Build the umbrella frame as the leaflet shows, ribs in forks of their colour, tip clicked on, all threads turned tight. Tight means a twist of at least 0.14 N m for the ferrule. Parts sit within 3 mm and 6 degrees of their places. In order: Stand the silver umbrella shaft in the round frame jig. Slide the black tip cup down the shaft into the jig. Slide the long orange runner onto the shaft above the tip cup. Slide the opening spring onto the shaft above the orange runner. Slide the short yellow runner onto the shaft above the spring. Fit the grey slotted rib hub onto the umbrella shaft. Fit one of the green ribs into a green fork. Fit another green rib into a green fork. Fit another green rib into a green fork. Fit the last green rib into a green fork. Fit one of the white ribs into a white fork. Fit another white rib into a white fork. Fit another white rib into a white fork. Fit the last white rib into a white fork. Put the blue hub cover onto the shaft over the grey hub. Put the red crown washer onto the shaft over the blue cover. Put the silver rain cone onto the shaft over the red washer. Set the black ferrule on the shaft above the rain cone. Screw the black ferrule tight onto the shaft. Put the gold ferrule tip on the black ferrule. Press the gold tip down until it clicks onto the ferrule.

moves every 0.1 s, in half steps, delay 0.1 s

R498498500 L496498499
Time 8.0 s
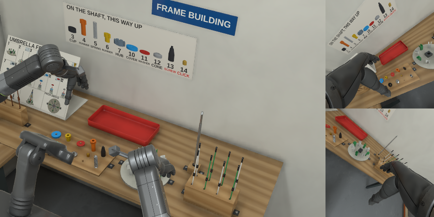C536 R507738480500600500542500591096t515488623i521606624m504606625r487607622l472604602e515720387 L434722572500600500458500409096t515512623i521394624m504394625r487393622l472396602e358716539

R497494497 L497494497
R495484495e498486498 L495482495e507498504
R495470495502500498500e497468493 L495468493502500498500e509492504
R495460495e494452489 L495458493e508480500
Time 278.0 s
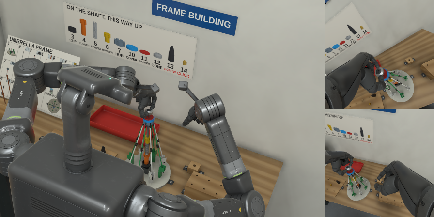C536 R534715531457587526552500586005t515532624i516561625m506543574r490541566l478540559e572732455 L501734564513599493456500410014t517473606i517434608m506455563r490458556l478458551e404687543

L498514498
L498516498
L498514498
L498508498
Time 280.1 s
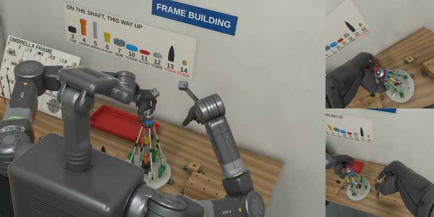C536 R534715531457587526552500586005t515532624i516561625m506543574r490541566l478540559e572732455 L501738564513599493457500410023t517480606i517428608m506455563r490458556l478458551e404689543

hold
L496494501
L489486504
L480478508m500501503r500501502l500501501
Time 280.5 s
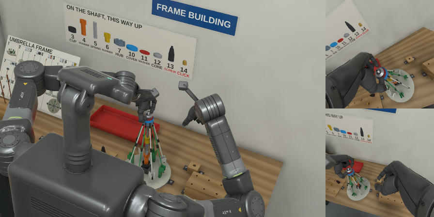C536 R534715531457587526552500586005t515532624i516561625m506543574r490541566l478540559e572732455 L501738564513599493457500410022t517479606i517428608m506455563r490458556l478458551e404689543

L471472510t500502500i500497500m500500506r500501506l501502505e477480495
L457472517t499508503i499492502m500500506r500501505l500501504
L444476525t498512511i498487511m500500506l500501503
L433484527t499514516i499488515m500501505r500500502l500501504
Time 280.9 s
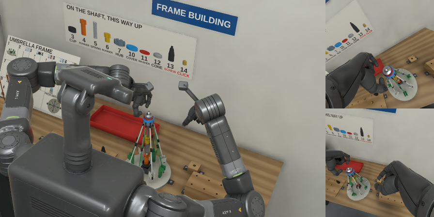C536 R534715531457587526552500586005t515532624i516561625m506543574r490541566l478540559e572732455 L496734566514599493456500410024t517480606i516427608m506456567r490459560l478460554e398686542

L431492528m500501504l501501504
L444496523t500505506i501496505r500500502
L462498514i500498501r500500502
L482498506l500500501
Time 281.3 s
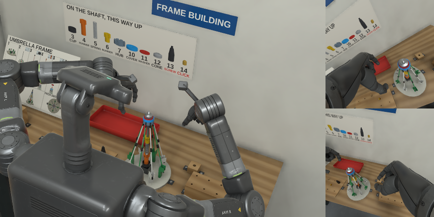C536 R533714531457587526552500586005t515532624i516561625m506543574r490541566l478540559e572732455 L482732572514599493457500410046t515495622i515412623m506457573r490459563l479461558e386687539

Lr500500502
hold
Lm500500501
hold
